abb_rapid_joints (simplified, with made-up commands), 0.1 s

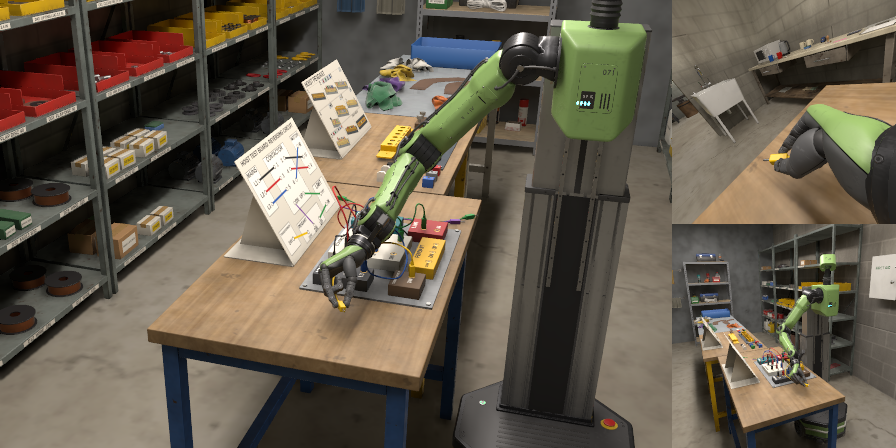R joints -9 42 81 -18 113, 519 -478 869, 74 31 -60, 40 -92 2, 1, tips 14 35 125, 16 58 126, 7 44 63, -10 42 56. Torso joints 779. Base. Camera 1924 -105 1676, -89 -24 -40, -27 96 1
MoveAbsJ [-8.7,42.0,81.0,-17.9,113.5], v10, fine, tool0;
g_MoveTo 0.9;
Set_thumb [14.0,35.3,124.9];
Set_index [15.7,58.0,126.1];
Set_middle [6.7,44.5,63.1];
Set_ring [-9.9,42.1,56.2];
Set_torso [778.6];
Set_base [0.0,0.0,0.0];

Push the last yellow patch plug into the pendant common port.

MoveAbsJ [-10.1,43.5,82.4,-17.6,115.4], v60, fine, tool0;
g_MoveTo 0.3;
Set_thumb [15.4,49.0,120.8];
Set_index [17.7,44.8,121.4];
Set_middle [6.7,44.4,62.9];
Set_ring [-9.9,41.4,56.6];
